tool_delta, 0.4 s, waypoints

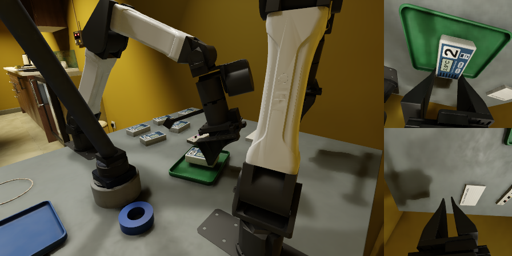R 274 187 512, 5 98 19, -93 -3 37, 15. L 45 261 459, 26 96 -10, 41 -2 91, 50. Camera 1094, -1 36 93, 100 4 0

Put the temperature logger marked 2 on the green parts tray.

R500500500500500500500 L503499510500500500490
